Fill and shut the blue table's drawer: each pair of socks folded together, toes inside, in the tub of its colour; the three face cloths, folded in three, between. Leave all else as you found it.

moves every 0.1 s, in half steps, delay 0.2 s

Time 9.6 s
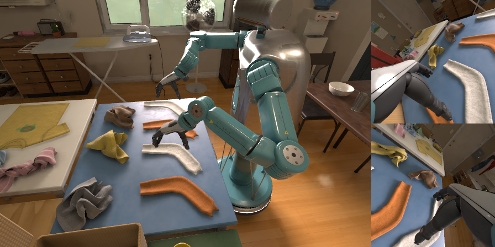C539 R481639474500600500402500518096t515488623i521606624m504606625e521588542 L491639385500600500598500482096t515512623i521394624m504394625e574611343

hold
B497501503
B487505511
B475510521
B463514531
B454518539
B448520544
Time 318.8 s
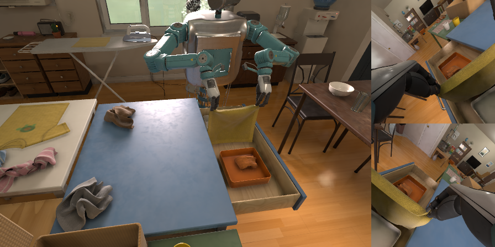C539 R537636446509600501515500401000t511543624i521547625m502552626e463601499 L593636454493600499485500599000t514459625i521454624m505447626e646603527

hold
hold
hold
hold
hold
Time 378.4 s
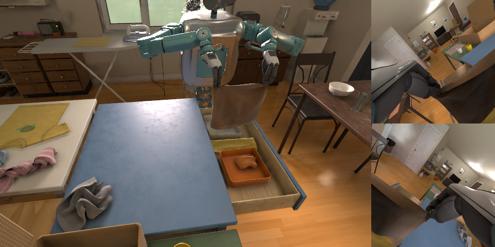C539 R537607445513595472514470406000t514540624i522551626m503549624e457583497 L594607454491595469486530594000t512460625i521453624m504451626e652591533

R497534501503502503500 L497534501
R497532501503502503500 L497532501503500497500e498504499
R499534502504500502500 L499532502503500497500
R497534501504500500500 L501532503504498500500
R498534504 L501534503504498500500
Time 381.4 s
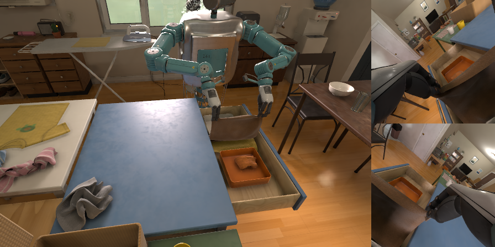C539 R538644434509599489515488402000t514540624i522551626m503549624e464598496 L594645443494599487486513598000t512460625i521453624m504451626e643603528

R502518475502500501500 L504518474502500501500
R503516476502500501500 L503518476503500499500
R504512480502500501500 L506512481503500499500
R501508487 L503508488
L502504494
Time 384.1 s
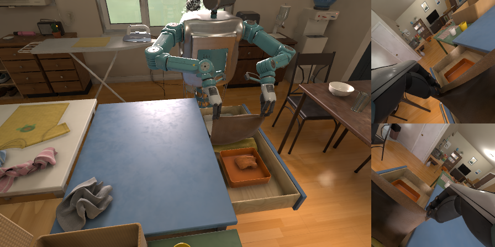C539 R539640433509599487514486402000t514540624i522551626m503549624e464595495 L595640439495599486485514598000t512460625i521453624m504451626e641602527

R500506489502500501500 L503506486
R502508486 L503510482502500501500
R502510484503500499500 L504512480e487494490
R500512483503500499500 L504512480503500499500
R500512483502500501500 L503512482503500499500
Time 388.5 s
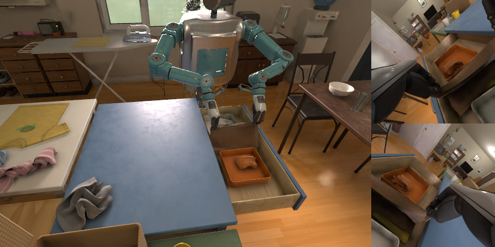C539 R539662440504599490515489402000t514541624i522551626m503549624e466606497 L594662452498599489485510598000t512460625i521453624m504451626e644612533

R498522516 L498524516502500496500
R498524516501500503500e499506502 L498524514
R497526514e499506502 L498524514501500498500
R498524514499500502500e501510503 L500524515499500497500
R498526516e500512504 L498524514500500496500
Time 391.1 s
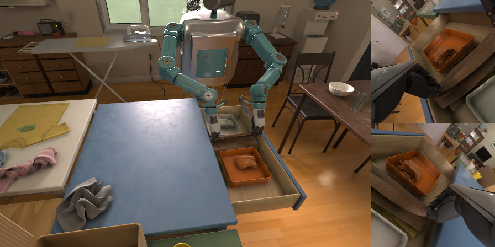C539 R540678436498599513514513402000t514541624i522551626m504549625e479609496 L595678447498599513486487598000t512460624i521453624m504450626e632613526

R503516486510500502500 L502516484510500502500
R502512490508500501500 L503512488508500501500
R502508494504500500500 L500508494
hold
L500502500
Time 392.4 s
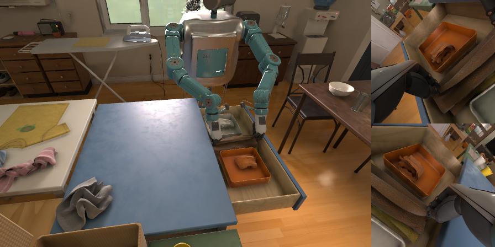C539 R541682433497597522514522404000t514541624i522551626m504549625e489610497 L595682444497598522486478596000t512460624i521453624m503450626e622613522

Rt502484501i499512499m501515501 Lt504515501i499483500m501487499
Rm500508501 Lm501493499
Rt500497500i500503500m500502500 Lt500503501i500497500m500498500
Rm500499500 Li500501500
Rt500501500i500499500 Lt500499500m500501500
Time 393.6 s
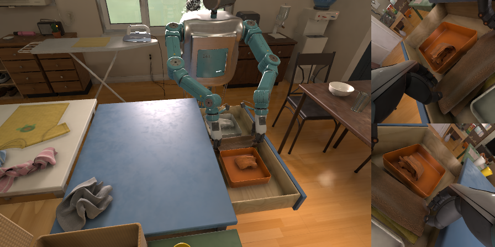C539 R541681432497597522514522404022t515528624i521566625m504565625e490610497 L595681443497598522486478596023t515472624i521434625m504434625e621613522

R502470494 L501470492496500498500
R502466496496500500500 L500466496496500498500
R501462498494500500500e477476493 L497464497494500500500
R499458502490500498500 L500458500489500500500
R500452506486500497500 L499452502486500498500e541482510
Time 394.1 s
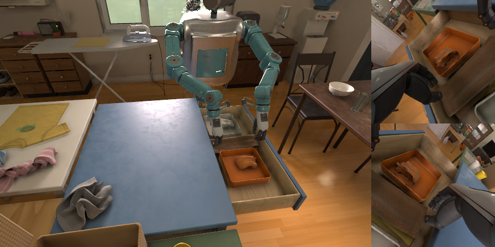C539 R541674430497598519514519403022t515528624i521566625m504565625e488607496 L595674441497598519486481597023t515472624i521434625m504434625e623610521

R499446508484500498500 L498446504484500498500
R499440508484500498500 L498440506484500498500
R498434510484500498500 L500434506484500498500
R498432510484500498500 L500432506484500498500
R499446508488500497500 L498446506488500497500
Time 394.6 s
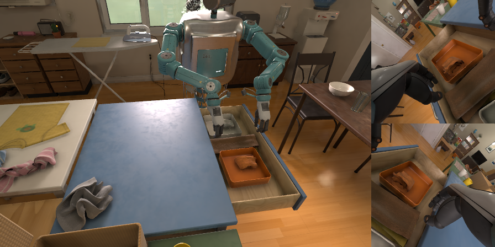C539 R541661431499600506514506401022t515528624i521566625m504565625e478601494 L595661441499600506486494599023t515472624i521434625m504434625e633606523

R500466506494500498500 L498468504494500498500
R498486504498500499500 L500486500498500499500
L500494500
R500500500
L500500500
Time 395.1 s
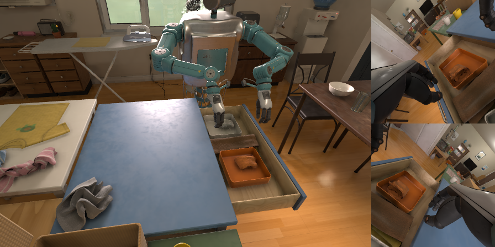C539 R541649433501600497514497401022t515528624i521566625m504565625e472597494 L595649442501600497486503599023t515472624i521434625m504434625e637602525

B500499500
B500493500
B500482500
B501469500
B501458500
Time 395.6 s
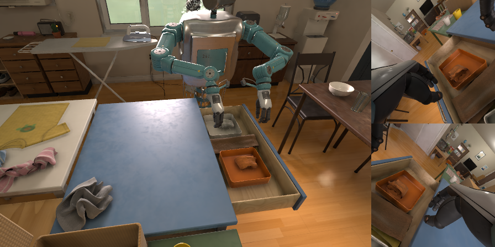C539 R539649433501600497514497401022t515528624i521566625m504565625e471597494 L593649442500600497485503599023t515472624i521434625m504434625e636602525

B502449500
B502443500
B502440500
B501439500
B501440500
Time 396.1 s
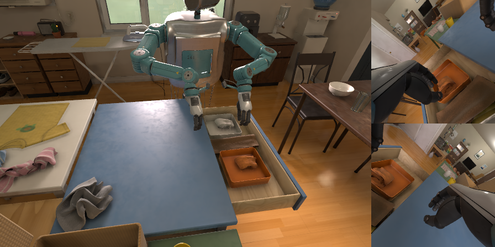C539 R513649427501600497514497401022t515528624i521566625m504565625e448597489 L566649436501600497486503599023t515472624i521434625m504434625e613602520

B501445500
B502453500
B501462500
B501473500
B500486500
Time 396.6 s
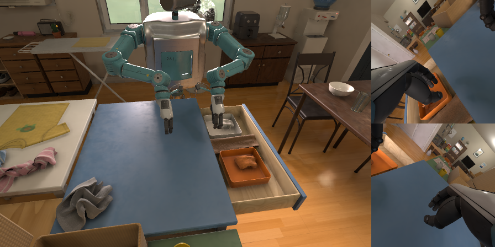C539 R483649421501600497514497401022t515528624i521566625m504565625e416597482 L536649430501600497486503599023t515472624i521434625m504434625e582602513

B501494500
B504491500
B510479500
R495502496500500500500 B515466500
B518456500
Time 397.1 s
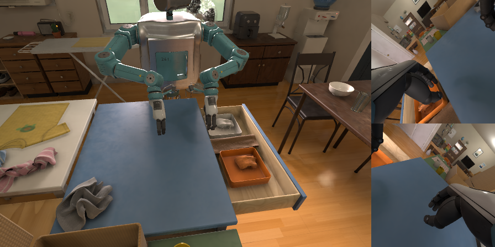C539 R476649418500600497514497401022t515528624i521566625m504565625e407597480 L530649427500600497485503599023t515472624i521434625m504434625e573602511

B521450500
B523446500
B524444500
B523445500
B522449500
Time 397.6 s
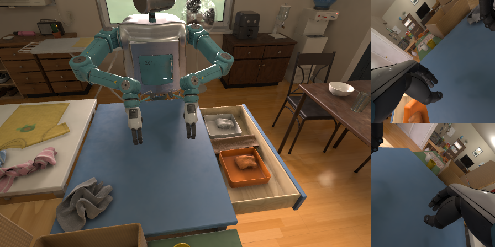C539 R452649402501600497514497401022t515528624i521566625m504565625e386597465 L505649411501600497486503599023t515472624i521434625m504434625e551602496

B519455500
B515464500
B511475500
B506486500
hold
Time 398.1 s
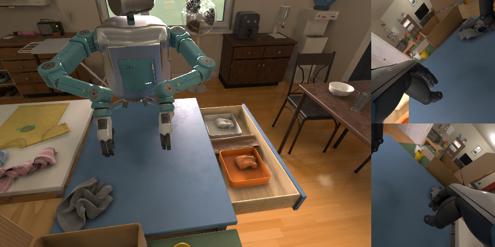C539 R428649387501600497514497401022t515528624i521566625m504565625e361597449 L482649396501600497486503599023t515472624i521434625m504434625e526602480

hold
hold
hold
hold
hold
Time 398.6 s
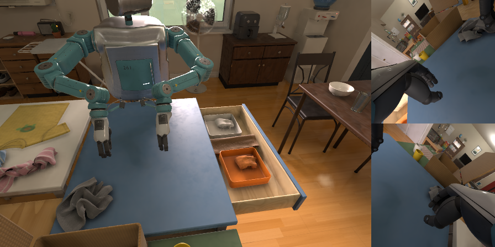C539 R427649386501600497514497401022t515528624i521566625m504565625e358597447 L480649395501600497485503599023t515472624i521434625m504434625e523602478

hold
R492496493 L492498493498502499500
R480492485498498499500 L483494484497506501500
R462484472496494498500 L468486472496512500500
R447478459494492500500 L456482460494516500500
R440476452494492500500 L450480454492516499500
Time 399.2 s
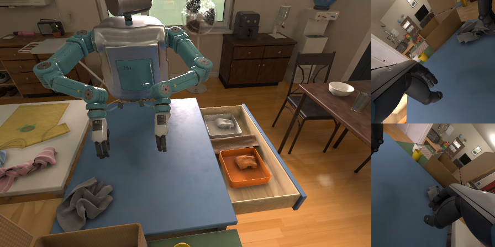C539 R425648384501600496515496401022t515528624i521566625m504565625e357597447 L479649393500600496487504599023t515472624i521434625m504434625e522602477

R438476451494492498500 L449480451491518501500
R440474452494492498500 L449480451491518501500
R439474454494492500500e472484506 L450480454491518501500
R439476454494492500500e476484505 L450480454489518500500
R441476454494492498500 L452480454489516500500
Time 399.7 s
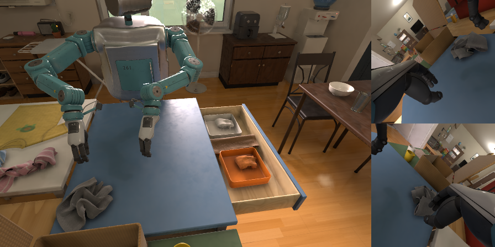C539 R410642372502600491522491403022t515528624i521566625m504565625e348594449 L466643381499599489503511599023t515472624i521434625m504434625e508600471

R456482465494494498500 L462486465494512500500
R472488478496496500500 L478492480496508500500
R489494491 L491496490
hold
R500500500
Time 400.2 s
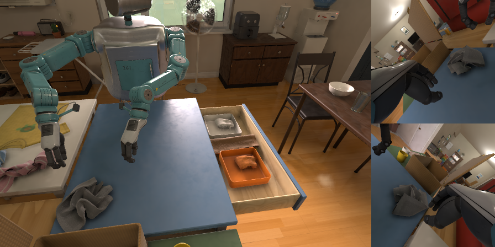C539 R397637362504599487528486405022t515528624i521566625m504565625e344592450 L455639371498599483516517597023t515472624i521434625m504434625e494596468

hold
B500500501
B500500511
B500500528
B500500541
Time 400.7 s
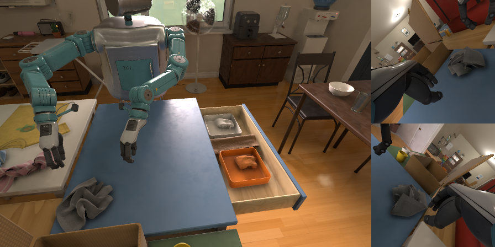C539 R397636362504599486529486405022t515528624i521566625m504565625e344592450 L455639371497598483515518597023t515472624i521434625m504434625e493596468

B500501544
B500501534
R498500499 B500500516
hold
hold
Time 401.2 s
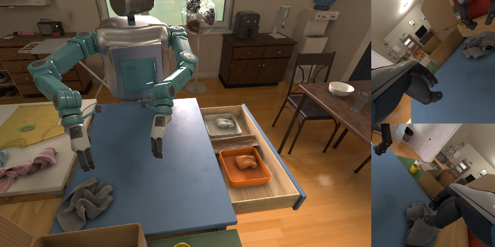C539 R424636360505599487541486410022t515528624i521566625m504565625e358592440 L480639377500598482502518598023t515472624i521434625m504434625e504596477

hold
hold
hold
hold
R500502500499496502500t500497500i500503500m500503500
R501504498498492506500
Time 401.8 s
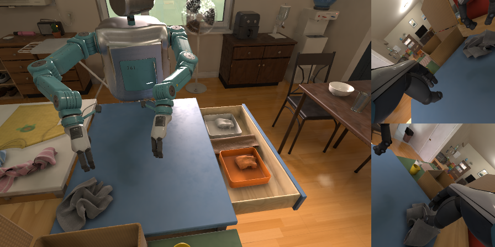C539 R423637360505599487541486410022t515528624i521566625m504565625e359592440 L479639377500598482502518598023t515472624i521434625m504434625e504596478

R501510498497488512500
R502514496498482516500
R502516496497478518500
R502516496495478517500
R502518496495478517500
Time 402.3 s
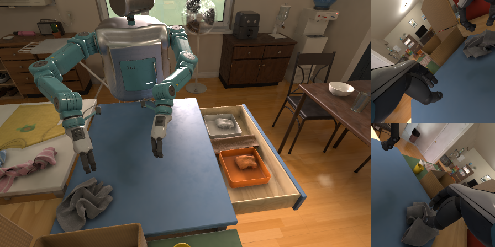C539 R423638359499599486550488414028t515525624i521568625m504568625e361592439 L479639377500598482502518598023t515472624i521434625m504434625e504596478

R502516496495478517500
R502516496495478517500
R501516498495478517500
R501518498497478518500
R502518496497478518500
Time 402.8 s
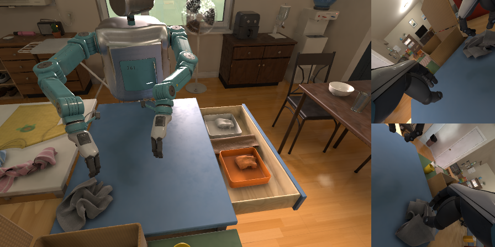C539 R423643358486597480568494427028t515525624i521569625m504568625e365593439 L479639377500598482502518598023t515472624i521434625m504434625e504596478

R502518496495478517500
R502516496495478517500
R501516498497478518500
R501516498497478518500
R501512498497484514500
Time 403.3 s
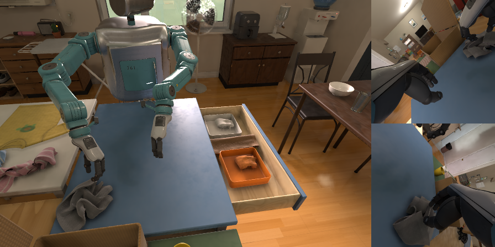C539 R422647357475593472582504442028t515525624i521569625m504568625e369594438 L479639377500598482502518598023t515472624i521434625m504434625e504596478

R499508497497490507500
hold
hold
hold
hold
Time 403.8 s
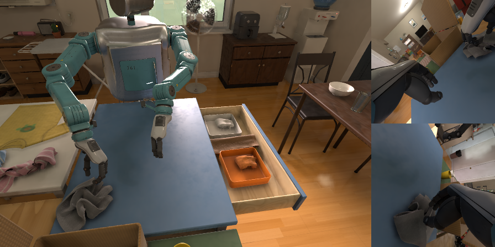C539 R422650356470589467588512453028t515525624i521569625m504568625e372595438 L479639377500598482502518598023t515472624i521434625m504434625e504596478

R500502500
R500508500
R498516499
R497522497
R497526497
R496526498
R494524498499500502500
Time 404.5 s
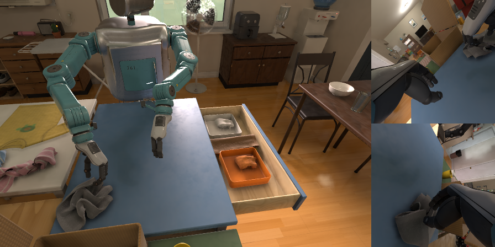C539 R422653356470589467587512453028t515525624i521569625m504568625e373596438 L479639377500598482502518598023t515472624i521434625m504434625e504596478

R495524496
R497520497
R501512498
R500504500
hold
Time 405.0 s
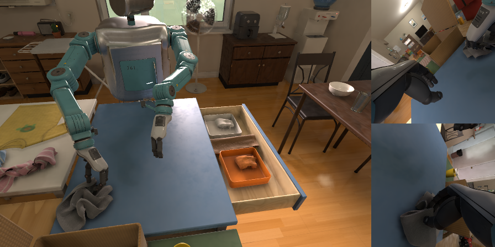C539 R421659355469589467587512453028t515525624i521569625m504568625e375600439 L479639377500598482502518598023t515472624i521434625m504434625e504596478

R498500499
hold
hold
Rt500501500i500498500m500498500
Rt500503500i500496500m500495500
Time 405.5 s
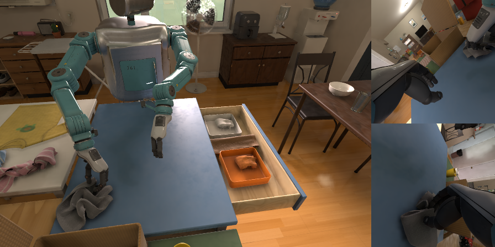C539 R421660355469589467587512453028t515525624i521568625m504568625e375600439 L479639377500598482502518598023t515472624i521434625m504434625e504596478

hold
Rt500503500i500496500m500495500
Rt500503500i500496500m500495500
Ri500496500m500495500
Rt500503500i500496500m500495500
Ri500496500m500495500
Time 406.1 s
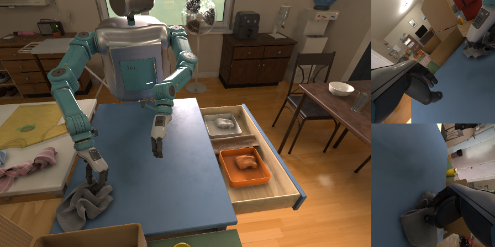C539 R421660355469589467587512453017t515529624i521562625m504561625e375600439 L479639377500598482502518598023t515472624i521434625m504434625e504596478

Rt500503500i500496500m500495500
Rt500503500i500495500m500495500
Rt500503500i500495500m500495500
Rt500504501i500495500m500495500
Ri500495500m500495500
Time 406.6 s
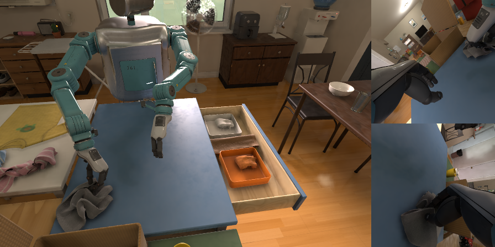C539 R421660355469589467587512453006t515533624i521556625m504553625e375600439 L479639377500598482502518598023t515472624i521434625m504434625e504596478

Rt500505500i500494499m500496500
Rt500507499i500493498
Rt500509499
Rt501518494i499489496m500494497
Rt503532485i497479490m501489493
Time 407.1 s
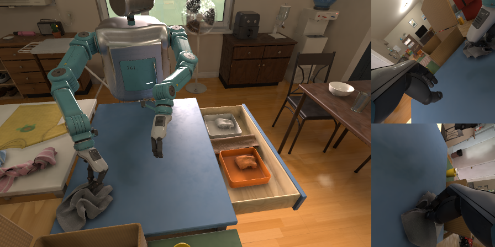C539 R421660355469589467587512453000t515535626i521552626m504548626e375600439 L479639377500598482502518598023t515472624i521434625m504434625e504596478

Rt506543476i496471484m502485490
Rt506541477i496472485m502486491
hold
Rt507540478
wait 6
R499494502501502498500 L500500504
R501486503502502496500 L502500512
R500470506505506493500 L505498524500502500500
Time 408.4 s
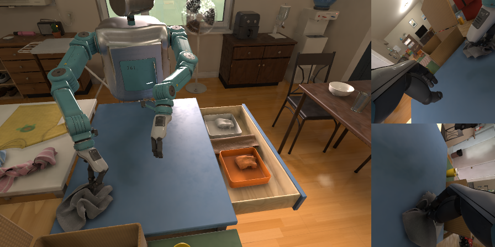C539 R421660355469589467587512453000t514538625i522550625m504547625e375600439 L479639377500598482502518598023t515472624i521434625m504434625e504596478

R502458512506508491500e478474495 L508496533500504500500
R501452513506510491500e474470496 L508496538
R502452516506510491500e476474497 L507496537502504501500
R502450516506512490500e473476498 L508496538501504503500
R503444519505514487500 L510494539500506504500
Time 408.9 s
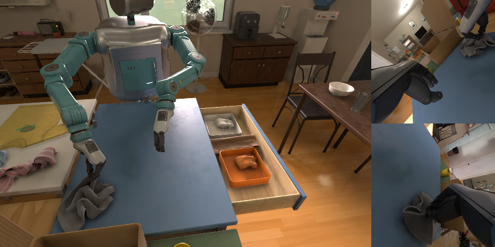C539 R421650358473592472585509448000t514538625i522549625m504547625e370595438 L481638384499598482504518598023t515472624i521434625m504434625e514598481

R504442523505516487500 L512494539501506507500
R505440524503516486500 L510492539503506510500
R508438527503518488500 L512494539503508510500
R511438531505518489500 L512494539501508509500
R511436532505518487500 L514492540501508509500
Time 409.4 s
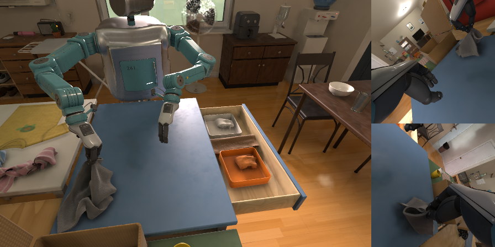C539 R423635364481596479577501437000t514538625i522549625m504547625e362589439 L483637394493598483508517598023t515472624i521434625m504434625e527601487

R510438534503518486500 L512494539503508510500
R512438535503518488500e483470506 L511494537503506510500
R512442535503518488500e488470504 L511494537501506509500
R512444535503518488500e487474506 L512494535501506509500
R512450535503516488500 L509496532503506508500
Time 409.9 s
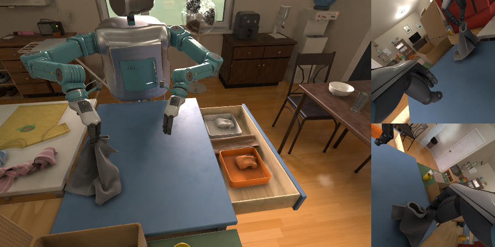C539 R426618373489598484565495425000t513538625i522549625m504547625e357582440 L486635405484597485513518598023t515472624i521434625m504434625e537603495

R512450533502512490500 L508494529501506507500
R514452536502510490500 L508496529502506505500
R515452536499510491500 L508494529502506505500
R514454536499510491500 L508494529502504505500
R513454538499508491500 L508496527501504507500
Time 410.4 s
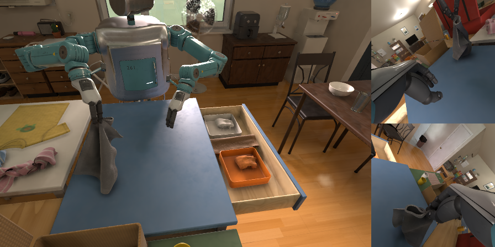C539 R430605382497599486555490417000t513538624i522549625m504547625e354576441 L488633413477596487518517597023t515472624i521434625m504434625e543604502

R515456538499508491500 L507496526501504507500
R515458538501510492500 L507496526502506505500
R517458539501510492500 L507496526502506505500
R517458539499510491500e505474504 L505494524501504507500e518494520
R517460539499510491500 L506496522501504507500
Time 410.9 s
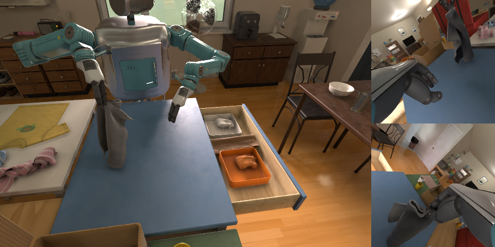C539 R434593392504599485546485412000t513538624i522549625m504548626e353572442 L490632421471595490521517596023t515472624i521434625m504434625e548604509

R516462541499510491500 L506496522500506504500
R518464542501508492500 L504496521500506504500
R518464542501510492500 L502496520501504507500
R516468541499510491500 L504498517501504507500
R513478531500506494500 L504498512
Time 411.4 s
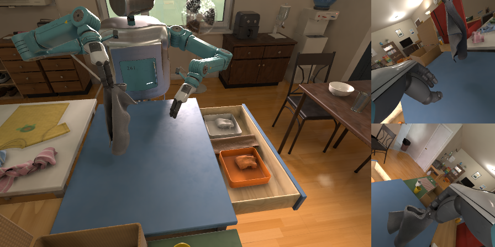C539 R439583403511598484537481409000t513538624i522549625m504548626e355566442 L491631427466594491524518595023t515472624i521434625m504434625e552603514

R508486518500504496500 L501500509501502503500
R503494508 L500500504
R501498503
hold
hold
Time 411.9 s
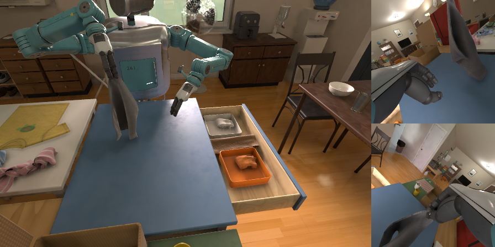C539 R441578409515597483531479407000t513539624i522549625m504548626e357563443 L492630430463592493526518595023t515472624i521434625m504434625e554604517

hold
hold
hold
hold
hold
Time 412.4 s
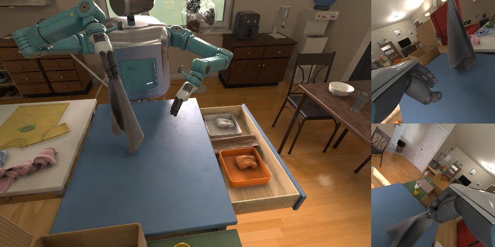C539 R441578409515597483532479407000t513539624i522549625m504548626e358563443 L492630430463592493526518595023t515472624i521434625m504434625e554604517

hold
hold
hold
hold
hold
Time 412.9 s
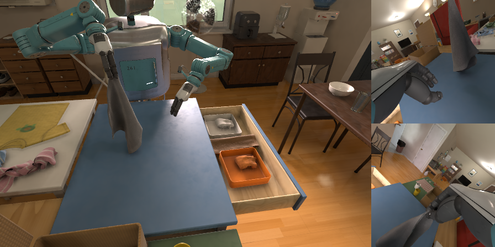C539 R441578409515597483532479407000t513539624i522549625m504548626e358563443 L492630430463592493526518595023t515472624i521434625m504434625e554604517

hold
hold
hold
hold
hold
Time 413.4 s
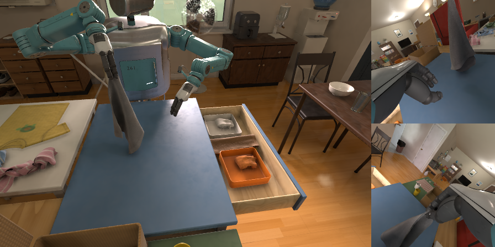C539 R441578409515597483532479407000t513539624i522549625m504548626e358563443 L492630430463592493526518595023t515472624i521434625m504434625e554604517

hold
hold
hold
hold
hold
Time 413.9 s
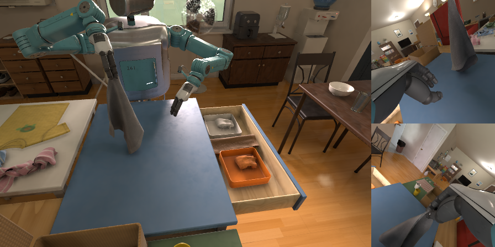C539 R441578409515597483532479407000t513539624i522549625m504548626e358563443 L492630430463592493526518595023t515472624i521434625m504434625e554604517

hold
hold
hold
hold
hold
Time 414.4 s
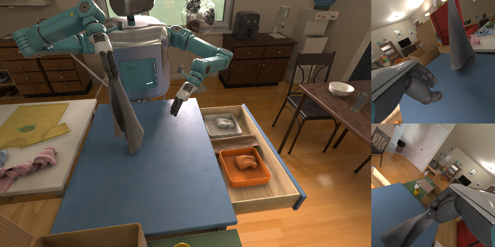C539 R441578409515597483532479407000t513539624i522549625m504548626e358563443 L492630430463592493526518595023t515472624i521434625m504434625e554604517

hold
hold
hold
hold
hold
